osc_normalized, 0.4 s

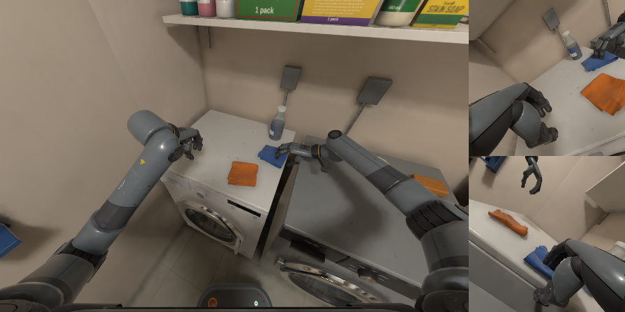R 646 -240 857, 20 40 -89, 39 80 45, 49, tips 17 14 124, 27 79 125, 6 79 125, -15 79 121. L 545 148 1011, 9 -3 -100, -95 30 -9, 31, tips 17 -23 124, 26 -71 125, 6 -71 125, -15 -71 121. Base. Head 0 46. Camera 131 0 1416, 70 0 -72, 0 -100 0

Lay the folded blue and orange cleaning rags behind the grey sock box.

[-0.017, -0.035, 0.004, 0.100, -0.052, 0.000, 0.14, 0.000, -0.008, 0.000, -0.001, -0.008, -0.003, 0.000, -0.019, 0.000, -0.004, 0.004, 0.001, 0.000, 0.000, 0.000, 0.000, 0.000, 0.000, 0.35, 0.000, 0.000, 0.000, 0.000, 0.000, 0.000, 0.000, 0.000, 0.000, 0.000, 0.000, 0.000, 0.000, 0.000, 0.000, 0.000, 0.000]
